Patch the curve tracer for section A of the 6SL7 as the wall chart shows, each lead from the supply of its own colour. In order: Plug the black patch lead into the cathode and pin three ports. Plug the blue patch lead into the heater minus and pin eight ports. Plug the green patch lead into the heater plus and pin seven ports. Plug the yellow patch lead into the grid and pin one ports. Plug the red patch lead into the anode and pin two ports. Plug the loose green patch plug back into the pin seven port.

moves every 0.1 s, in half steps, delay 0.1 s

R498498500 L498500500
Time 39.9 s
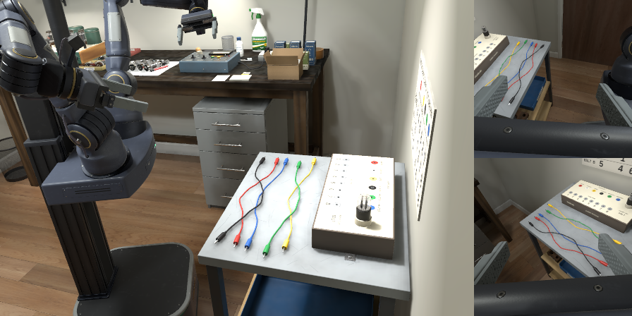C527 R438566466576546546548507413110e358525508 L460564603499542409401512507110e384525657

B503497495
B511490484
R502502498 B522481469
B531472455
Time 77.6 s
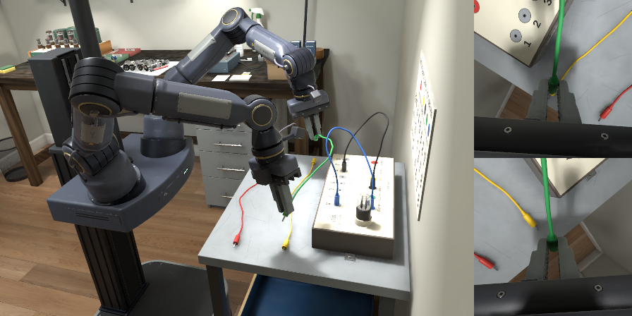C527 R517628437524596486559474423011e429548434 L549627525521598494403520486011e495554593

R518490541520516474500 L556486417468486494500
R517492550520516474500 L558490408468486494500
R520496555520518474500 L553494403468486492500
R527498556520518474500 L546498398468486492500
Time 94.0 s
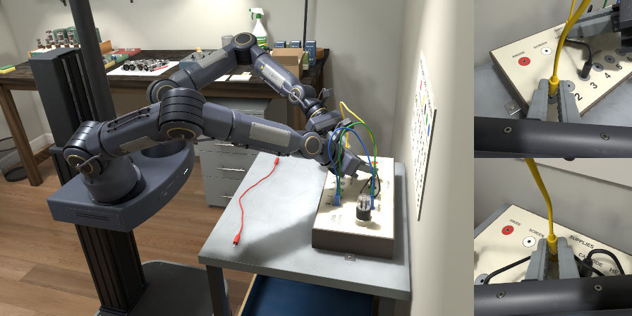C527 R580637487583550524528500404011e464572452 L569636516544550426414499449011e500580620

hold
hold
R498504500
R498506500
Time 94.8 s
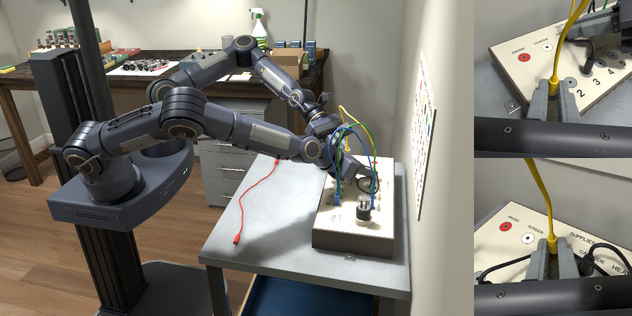C527 R580638487584549524528499404011e465572454 L568638517545549425414500448011e500581620

R498528500 L498526498
R498524500 L498516498
R498516500 L498510498
R498508500499500504511 L498502498503500504511
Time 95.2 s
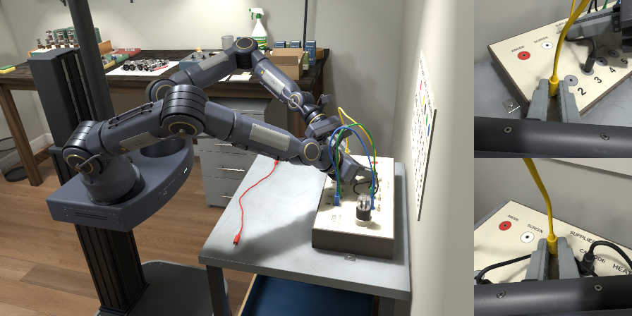C527 R580639487584549524528500404011e465572455 L569640516545548425414500448011e500583620

hold
hold
hold
L498500498
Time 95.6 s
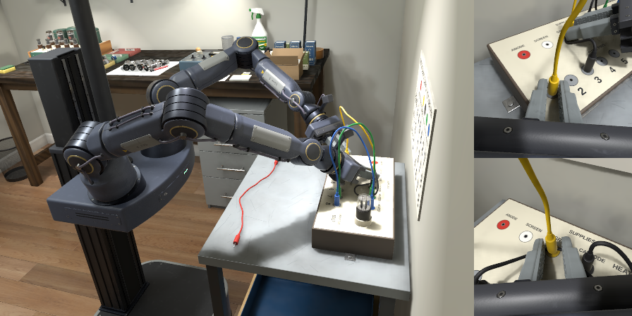C527 R580640487583550524528500404020e465573454 L569640517545549425415499448020e500582620

hold
L496496501
hold
hold
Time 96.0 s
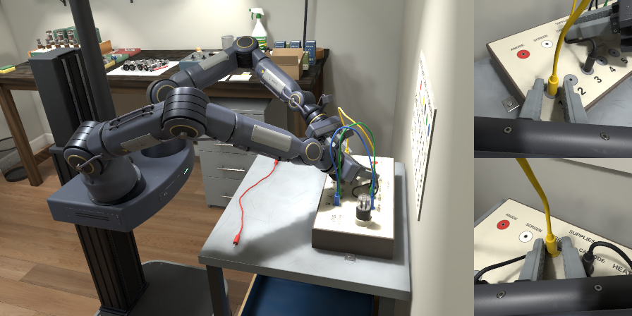C527 R580640487583550524528499404021e465572454 L568640516545550426414499448022e500581620

hold
R492498501
R489494504500500502490
R491494504500500500490
R494496503500500500490
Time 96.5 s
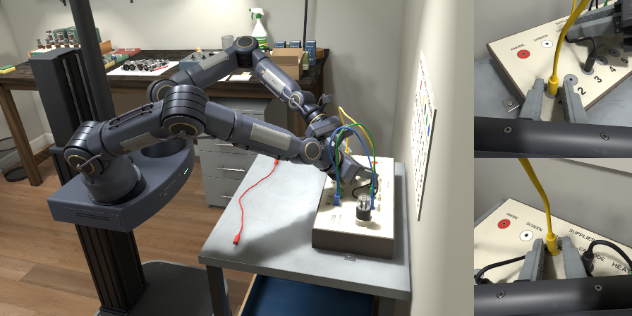C527 R580639487583550524528500404021e465571454 L569640516545550426414499448022e500581620

hold
R496500501
R496500503500498500494
R496500501500498500494
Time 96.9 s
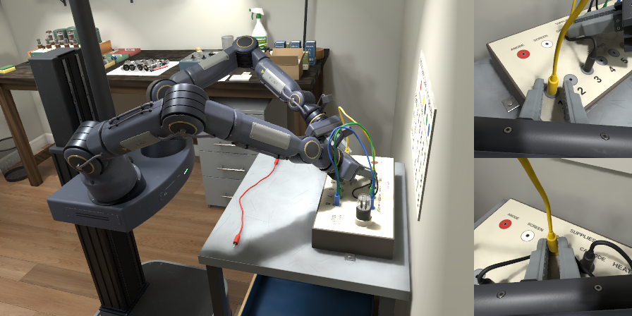C527 R579639487583550524528500404012e465571453 L568640516545550426414499448022e500581620

R494500501500500500494
hold
R496500501500500500494
R496498501500500500495
